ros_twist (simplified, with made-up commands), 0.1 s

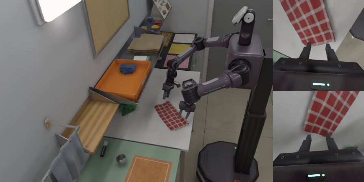R 561 -61 82, 19 23 -96, 35 89 28, 43. L 394 146 81, 26 15 -95, -94 -17 -29, 43. Base. Camera 258 1483 1324, 27 -76 -59, -96 -28 -8

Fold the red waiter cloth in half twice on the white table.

right_twist: {linear: {x: 0.049, y: 0.040, z: -0.001}, angular: {x: -0.15, y: -0.26, z: 0.55}}
right_gripper: {position: 0.043}
left_twist: {linear: {x: 0.056, y: 0.037, z: -0.001}, angular: {x: 0.30, y: 0.11, z: -0.59}}
left_gripper: {position: 0.043}
cmd_vel: {linear: {x: 0.000, y: 0.000}, angular: {z: 0.00}}
